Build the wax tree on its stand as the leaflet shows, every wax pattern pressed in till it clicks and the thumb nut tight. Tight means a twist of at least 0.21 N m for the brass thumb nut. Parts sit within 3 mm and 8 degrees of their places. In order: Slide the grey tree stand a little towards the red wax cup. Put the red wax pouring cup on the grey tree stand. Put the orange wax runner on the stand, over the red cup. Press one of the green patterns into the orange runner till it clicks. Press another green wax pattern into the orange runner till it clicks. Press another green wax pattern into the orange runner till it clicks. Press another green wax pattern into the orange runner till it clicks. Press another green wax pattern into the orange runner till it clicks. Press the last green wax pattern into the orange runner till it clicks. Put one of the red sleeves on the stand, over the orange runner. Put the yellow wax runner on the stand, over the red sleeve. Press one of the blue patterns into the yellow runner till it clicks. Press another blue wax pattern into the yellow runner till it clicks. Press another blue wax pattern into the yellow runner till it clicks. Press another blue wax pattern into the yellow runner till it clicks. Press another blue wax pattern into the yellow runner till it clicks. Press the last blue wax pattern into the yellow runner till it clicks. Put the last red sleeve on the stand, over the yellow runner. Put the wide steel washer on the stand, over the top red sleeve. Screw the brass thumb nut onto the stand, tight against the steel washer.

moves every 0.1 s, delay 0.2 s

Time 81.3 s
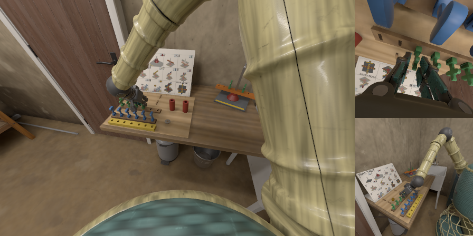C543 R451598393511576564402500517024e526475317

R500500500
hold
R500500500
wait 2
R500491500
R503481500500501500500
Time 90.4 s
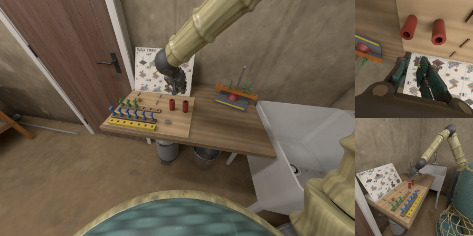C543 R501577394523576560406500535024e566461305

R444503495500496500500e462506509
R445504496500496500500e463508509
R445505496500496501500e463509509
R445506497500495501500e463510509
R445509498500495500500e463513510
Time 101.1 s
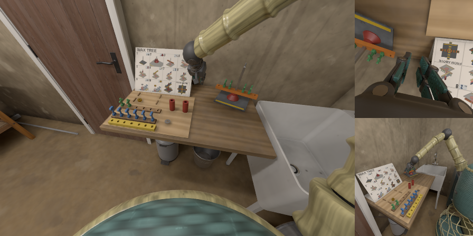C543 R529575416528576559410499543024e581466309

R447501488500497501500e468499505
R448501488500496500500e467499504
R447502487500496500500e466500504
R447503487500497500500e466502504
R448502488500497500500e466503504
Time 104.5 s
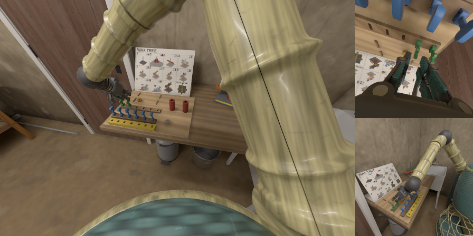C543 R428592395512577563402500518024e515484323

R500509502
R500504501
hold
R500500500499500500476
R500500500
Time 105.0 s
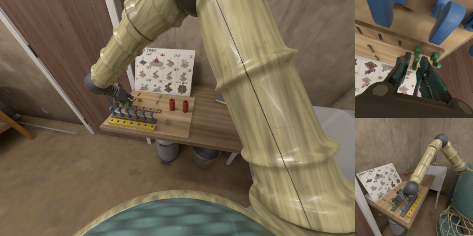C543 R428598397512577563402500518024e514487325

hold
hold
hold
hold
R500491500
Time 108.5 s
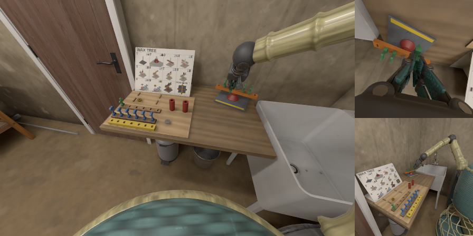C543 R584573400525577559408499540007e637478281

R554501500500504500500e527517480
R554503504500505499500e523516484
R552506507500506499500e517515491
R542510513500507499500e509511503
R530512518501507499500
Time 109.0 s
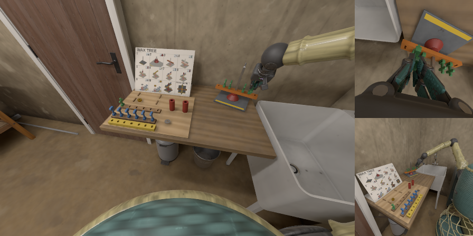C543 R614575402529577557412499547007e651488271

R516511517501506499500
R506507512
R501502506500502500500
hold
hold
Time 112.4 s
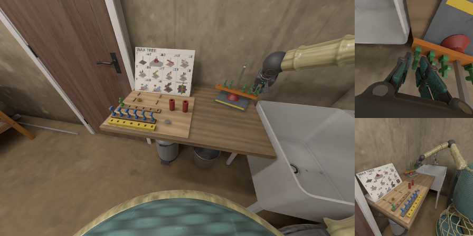C543 R621581407534577554416499554021e650489277

R469486489500497500500e492491497
R456492492500497500500e483486507
R447496495499497500500e476483515
R444498497499497500500e473483519
R446501498500497500500e472485521
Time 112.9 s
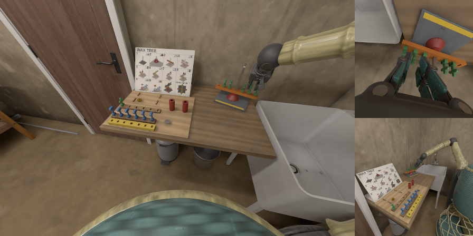C543 R602575401531577555413499549021e643482277

R446502498500497500500e471486521
R446501498500497500500e469486521
R445501497500497500503e468486520
R445500497500497500500e467487520
R446501497500497501500e465488519
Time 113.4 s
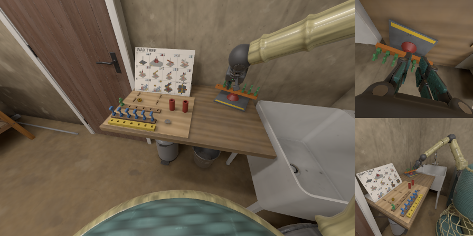C543 R572575399529577557411500545023e625473288

R446501498500497501500e464489519
R446500498500497500500e463491519
R445500498e462492518
R445501497500498501500e461493517
R445501497500497501500e461494516
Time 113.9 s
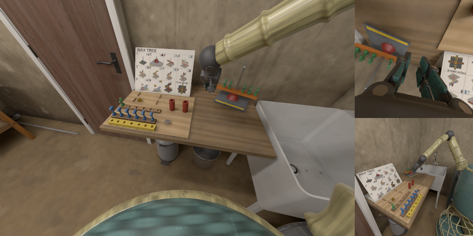C543 R542575398527577558409500541024e604467299

R446501498500497500500e461496515
R447501498500497500500e460497515
R446502498e461498514
R446501498500498501500e460500513
R446502498500497501500e461502512
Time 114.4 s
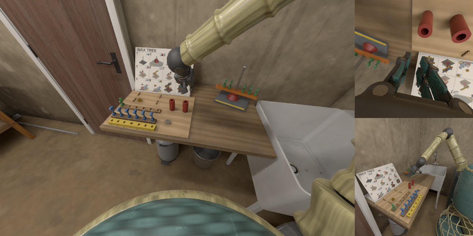C543 R512576396524577559407500537024e581465307

R446501498500497500500e461502511
R446501498500497500500e459504511
R445503498500497500500e460506511
R446503499500497500500e460507510
R447503499500497501500e461508509
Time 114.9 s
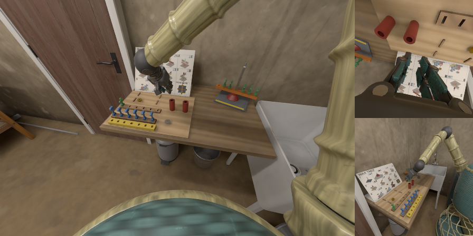C543 R482577395521577560406501533024e558467313

R446502499500497501500e462509508
R446503498501497500500e461511508
R446505499501496500500e461513507
R446506500500496500500e462515507
R446507501500496501500e462517508
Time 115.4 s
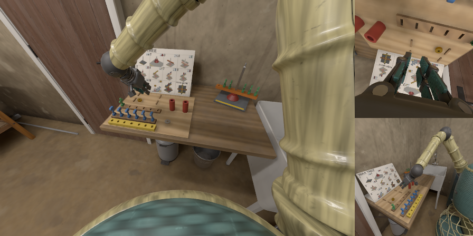C543 R452579394518577561404501528024e536473318

R447508503501496501500e462518507
R448510503501495500500e463520507
R454511503500495500500e468520506
R463511504500496501500e474518506
R475508503501497501500e485515508
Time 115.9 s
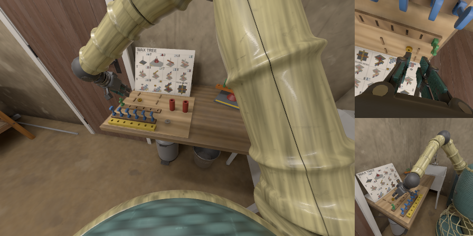C543 R424584395514577562402501520024e515483322

R485505502e495511509
R494502502
R499500501500499500500
hold
hold
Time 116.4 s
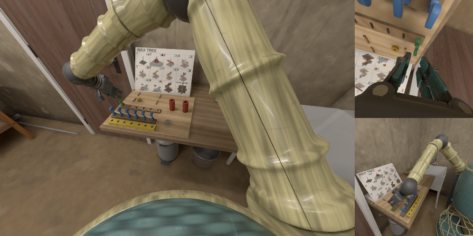C543 R416587396512577563402501518024e510489325

hold
hold
R501500499
hold
R501500500
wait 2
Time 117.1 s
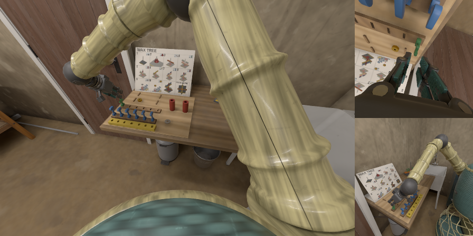C543 R416587396512577563402501517024e511488325

hold
R501509503
R502519506
R501523507e497511508
R501520507e498511509
R501515505
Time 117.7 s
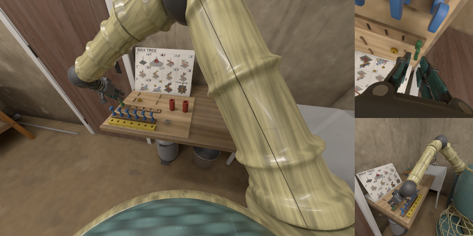C543 R417593398512577563402501517024e509491327

R501509503
R500504501
hold
R500500500500500501476
hold
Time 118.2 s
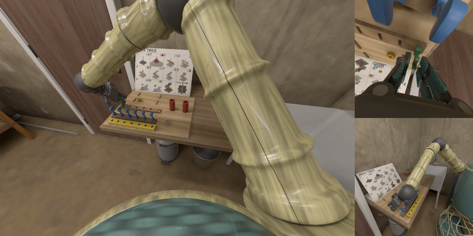C543 R417598400512577563402501517024e508494328

hold
hold
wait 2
R501490500
R503481501
R515478503500502500500e515489498
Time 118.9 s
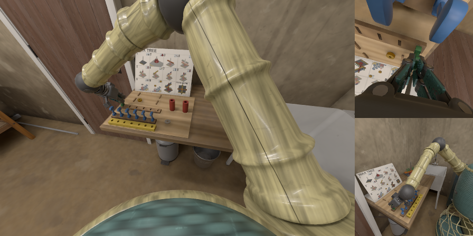C543 R417598400511577563402500517007e509493328

R528482507500504500500e523488500
R541486511500504500500e530486500
R549490512500504500500e535485500
R552492512500504500500e536486501
R553493513500504499500e536488501
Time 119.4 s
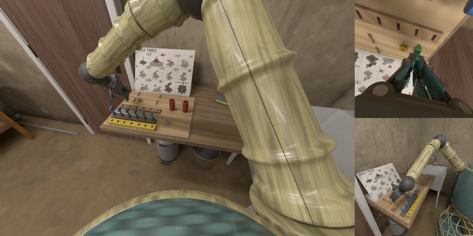C543 R431588403514577563402500522007e523485327

R553494513500504499500e537489500
R552494513500504500500e537490499
R552492513499503500500e537491498
R553492513499503499500e538492497
R552493513500503500500e537494497
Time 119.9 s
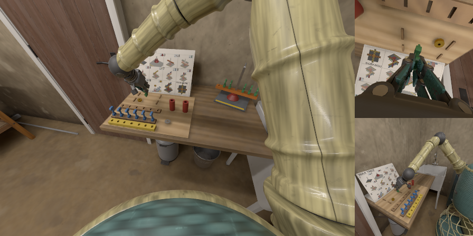C543 R460584411518577562404499529007e544479327

R552493513500504500500e537494496
R552492513500504500500e537495495
R552494513500503499500e536497495
R552494513500503499500e537498494
R552494512500503500500e536498494
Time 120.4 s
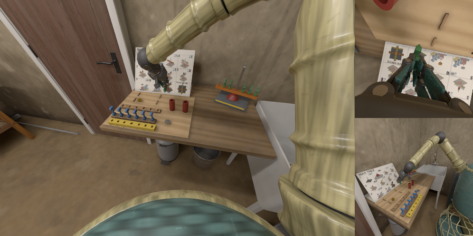C543 R489580418521577560406499534007e565476325

R553494512500503500500e536499493
R552494513500503500500e535501493
R553496514500503499500e534503493
R552496513501503499500e532503493
R552495512501504500500e532504492
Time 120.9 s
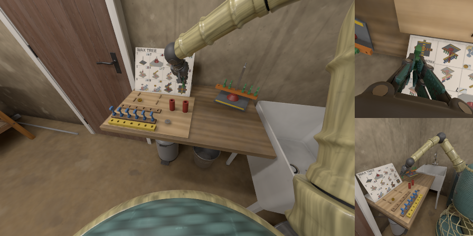C543 R518577426524577559408499539007e585477322

R552496512500504500500e531505492
R552498513500504500500e529506493
R553501513500504499500e528507494
R553503512500505499500e526508495
R551504511500505500500e524509496
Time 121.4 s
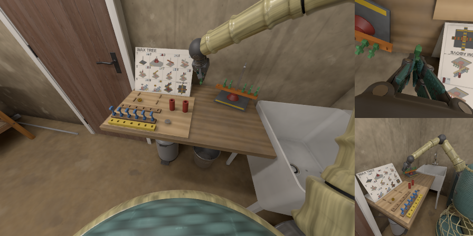C543 R547576433528577558411499545007e603480318

R545506510500505500500e520508498
R537507508501504499500e515508499
R526506506501503499500
R515504503500502500500
R506501501
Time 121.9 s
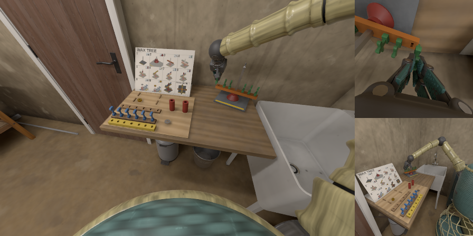C543 R572579439533577555415499552007e613485317

R501500500
hold
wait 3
R498499500
hold
hold
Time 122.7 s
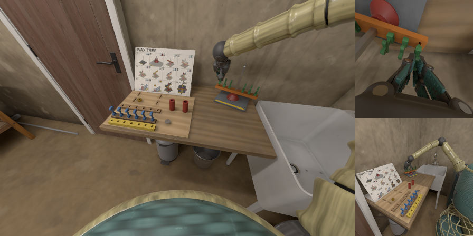C543 R575580440534577555415499553007e613485317

hold
R500502501500501500500
R500504501499502500500
R500507501
R500508500
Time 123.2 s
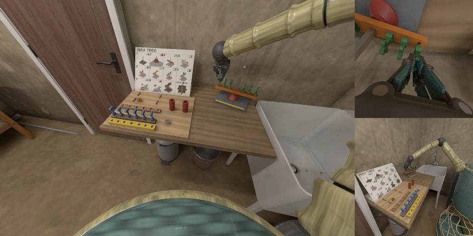C543 R574581440534577554416499555007e612485318

R500508499
R500508500
R500508500
R500507500
hold
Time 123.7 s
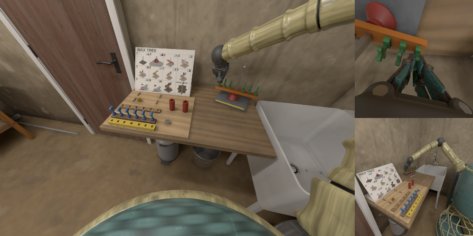C543 R575585440535577553416500555007e612486319

R500504500
Re505504501
hold
hold
R500500500
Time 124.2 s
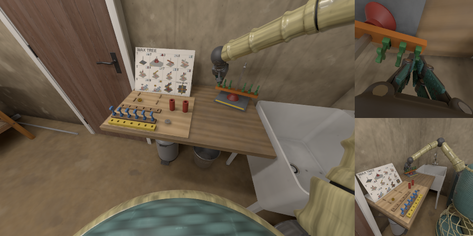C543 R575585441535577554416500555007e612487320

R500496500500500501515
R500496499500500501514
hold
R499499500
R499498500
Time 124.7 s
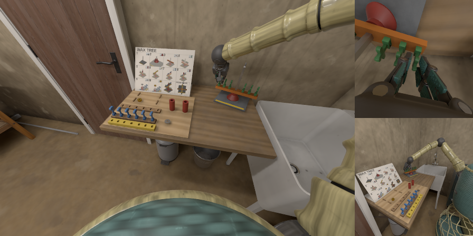C543 R575584440534577553416499555021e613486319

R496491495
R491483488
R485478481500499499500
R479478476500498499531e499485484
R470487472500497500500e496487486
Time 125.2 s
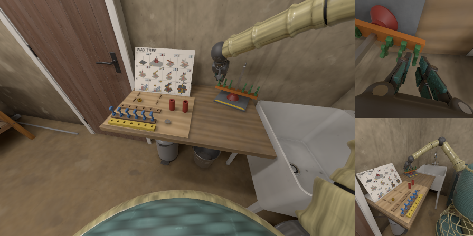C543 R571578436534577554416500554021e612482315

R463499468500497500500e490487490
R457504467500496500500e485487493
R456505467500496500500e483487495
R457505466500497500500e481488496
R458506466499497500500e479489497
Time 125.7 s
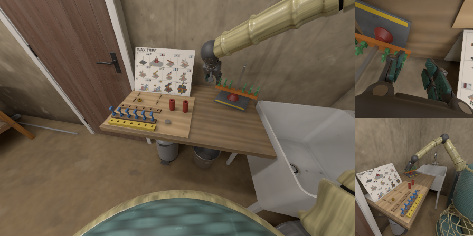C543 R551576418531576557412499548052e606475309

R458507467499496500500e478489498
R457507467500496500500e477490499
R457508467500496500500e476491500
R458509467499495500500e475492500
R463510470500495500500e478493500
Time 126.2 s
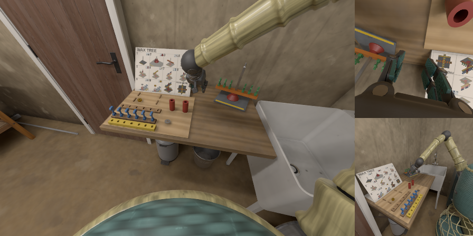C543 R528580400527576559409500542052e593469308

R471510475500495501500
R480508483499496501500
R488505490499497500500
R494503495
hold
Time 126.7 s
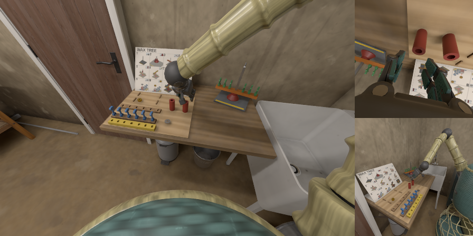C543 R514585388523576561406500535052e583466308

hold
hold
R500500500
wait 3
R500500500
hold
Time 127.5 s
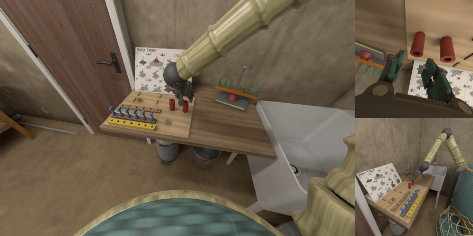C543 R514585387522576561406500534052e583466308

hold
R501506502
R502512504
R502514504
R501512504e500506510
R500509502
R500506502
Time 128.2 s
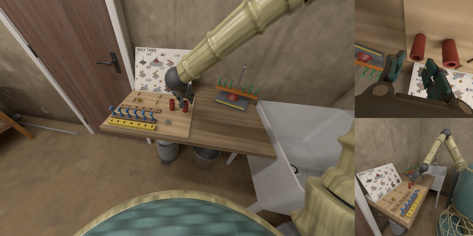C543 R515591389522576561406500534052e582469312

R500503501
hold
hold
R500500500500500501460
R500500500500500501460
